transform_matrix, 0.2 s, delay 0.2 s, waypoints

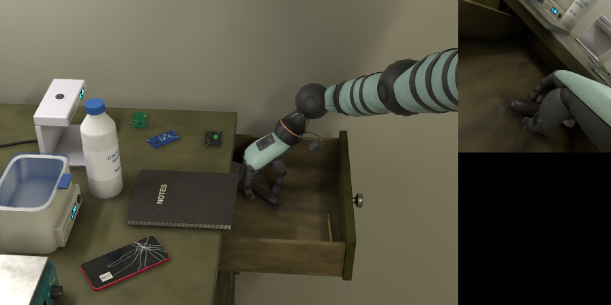R 360 -432 753, 0 0 -100, 94 34 0, 40, tips 16 18 124, 23 73 125, 5 72 124, -11 40 65, -27 38 58. Camera 321 820 1774, 7 -80 -59, -100 -8 -1
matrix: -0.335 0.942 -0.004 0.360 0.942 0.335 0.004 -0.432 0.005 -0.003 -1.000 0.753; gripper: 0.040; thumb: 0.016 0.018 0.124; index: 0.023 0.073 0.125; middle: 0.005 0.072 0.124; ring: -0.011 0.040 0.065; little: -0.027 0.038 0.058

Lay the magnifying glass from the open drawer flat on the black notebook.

matrix: -0.335 0.942 0.003 0.361 0.942 0.335 0.006 -0.429 0.005 0.005 -1.000 0.749; gripper: 0.035; thumb: 0.016 0.023 0.124; index: 0.023 0.074 0.125; middle: 0.005 0.073 0.125; ring: -0.011 0.041 0.060; little: -0.027 0.039 0.054
